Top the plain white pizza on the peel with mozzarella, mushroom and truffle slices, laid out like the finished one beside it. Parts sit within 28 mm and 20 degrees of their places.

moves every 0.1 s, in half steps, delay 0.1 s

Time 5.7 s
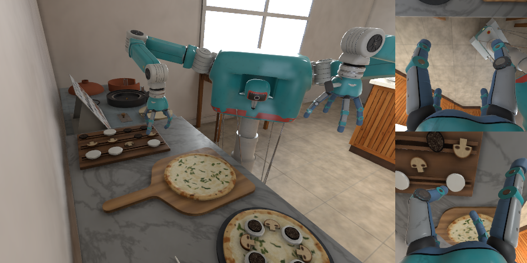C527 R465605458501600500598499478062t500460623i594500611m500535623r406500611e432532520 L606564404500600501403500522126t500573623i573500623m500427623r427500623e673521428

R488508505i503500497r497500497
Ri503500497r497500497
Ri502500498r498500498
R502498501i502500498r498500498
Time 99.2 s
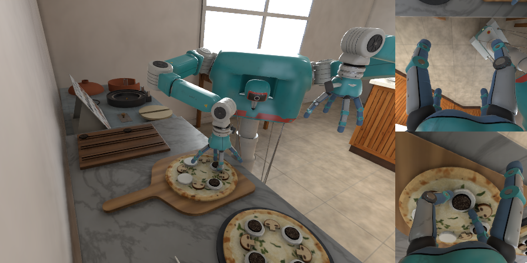C527 R528623423500600500514500401045t500472624i592500612m500530623r408500612e467553461 L606564404500600501403500522126t500573623i573500623m500427623r427500623e673521428

Rm500499500r497500498
hold
R501494503i501500499r499500499
R501484503
R498472504
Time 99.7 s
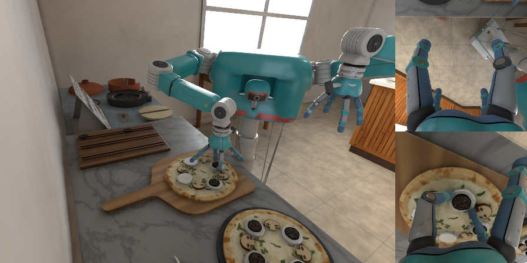C527 R528622423500600500514500401045t500471624i596500609m500530623r404500609e467553461 L606564404500600501403500522126t500573623i573500623m500427623r427500623e673521428

R483460512
R464452525t500497500m500502500
R435460542
R414476554e425472562
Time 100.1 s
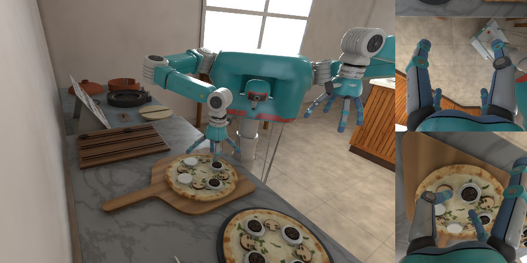C527 R522614426500600500514500401047t500470624i596500608m500530623r404500608e463548464 L606564404500600501403500522126t500573623i573500623m500427623r427500623e673521428

R406490561
R406496561
R404498560
R404498560
